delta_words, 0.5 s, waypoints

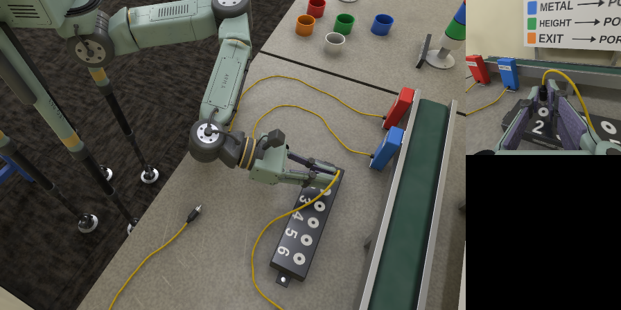R 176 545 311, 96 21 -21, -21 -1 -98, 14. Camera 634, -1 83 55, 100 1 0

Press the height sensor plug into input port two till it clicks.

R down 10 tipaway 0 close 14
